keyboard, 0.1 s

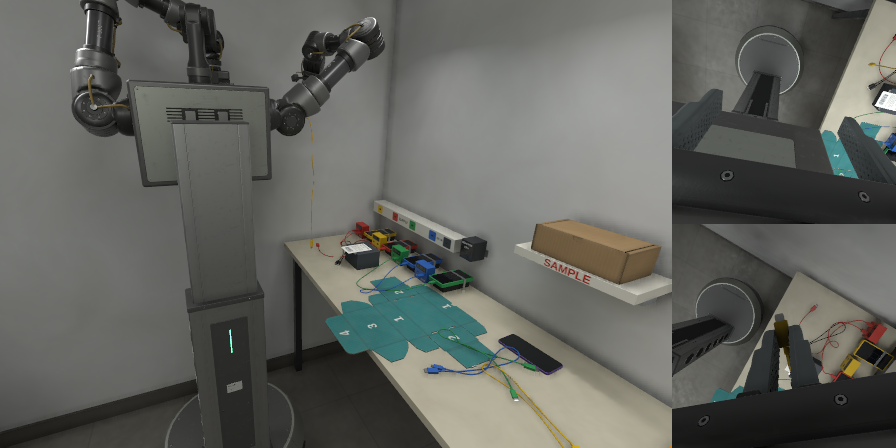R -141 37 1509, -24 96 10, 40 0 92, 11. L -427 14 1270, 0 100 0, 90 0 43, 110. Base. Camera 653, 1 32 95, 100 -3 0

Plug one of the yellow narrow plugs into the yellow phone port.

R> x11
